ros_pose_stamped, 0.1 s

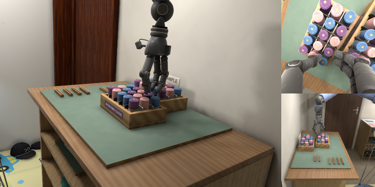R 762 -144 129, -6 -6 -100, 74 66 -9, 37, tips 0 -31 177, 15 30 178, -15 29 178. Base. Camera 479 -918 339, 29 92 -28, 96 -28 8
pose: {position: {x: 0.7617, y: -0.1443, z: 0.1287}, orientation: {x: -0.409, y: -0.911, z: 0.041, w: 0.017}}
gripper: {position: 0.0375}
thumb: {thumb_x: 0.0000, thumb_y: -0.0306, thumb_z: 0.1766}
index: {index_x: 0.0152, index_y: 0.0298, index_z: 0.1783}
middle: {middle_x: -0.0152, middle_y: 0.0290, middle_z: 0.1782}
base: {forward: 0.0000, left: 0.0000, turn_left: 0.000}

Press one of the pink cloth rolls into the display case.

pose: {position: {x: 0.7616, y: -0.1442, z: 0.1287}, orientation: {x: -0.409, y: -0.911, z: 0.041, w: 0.017}}
gripper: {position: 0.0377}
thumb: {thumb_x: 0.0000, thumb_y: -0.0298, thumb_z: 0.1766}
index: {index_x: 0.0152, index_y: 0.0301, index_z: 0.1783}
middle: {middle_x: -0.0152, middle_y: 0.0285, middle_z: 0.1783}
